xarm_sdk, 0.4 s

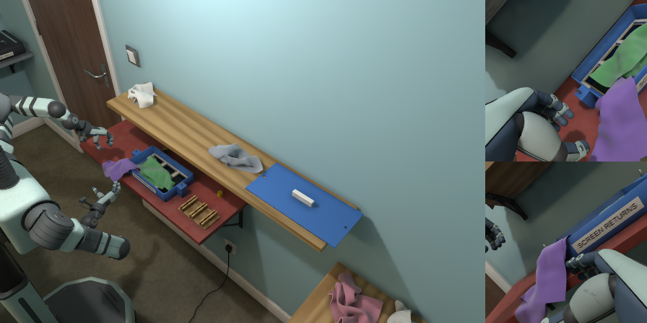R 392 133 831, 39 92 -1, 92 -39 1, 81, tips 12 -11 103, 18 89 104, 3 90 105, -11 90 102. L 482 230 951, 0 -11 -99, -100 7 -1, 32, tips 13 -17 104, 18 -62 105, 3 -62 105, -10 -62 102. Base. Camera -49 -1132 2116, 53 50 -69, 69 -72 1
right.set_servo_cartesian([392.0, 132.5, 831.0, 130.5, -89.6, 116.3])
right.set_gripper_position(850)
right.move_thumb(12.5, -10.8, 103.0)
right.move_index(18.0, 89.3, 104.1)
right.move_middle(3.3, 89.6, 105.2)
right.move_ring(-10.9, 89.7, 101.9)
left.set_servo_cartesian([482.5, 230.1, 950.8, -179.5, -6.4, -93.9])
left.set_gripper_position(342)
left.move_thumb(12.7, -16.8, 104.2)
left.move_index(17.9, -61.9, 104.9)
left.move_middle(3.2, -61.8, 104.9)
left.move_ring(-10.2, -62.0, 102.0)
base.move(0.0, 0.0, 0.0)

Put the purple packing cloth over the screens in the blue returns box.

right.set_servo_cartesian([392.1, 133.0, 791.8, 131.6, -89.5, 115.2])
right.move_middle(3.4, 90.0, 105.4)
right.move_ring(-10.8, 90.0, 101.9)
left.set_servo_cartesian([482.7, 230.3, 951.1, -179.5, -6.4, -93.9])
left.set_gripper_position(346)
left.move_thumb(12.5, -16.0, 104.5)
left.move_index(17.9, -62.0, 104.9)
left.move_middle(3.3, -62.4, 105.5)
base.move(-0.1, -0.1, 0.0)
